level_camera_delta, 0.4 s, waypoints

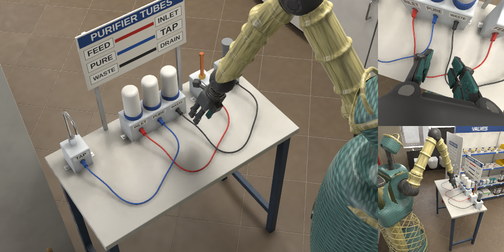R -9 1526 1334, -32 93 19, 79 15 59, 46. Camera 1707, -3 77 64, 100 3 0

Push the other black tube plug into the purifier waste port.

done
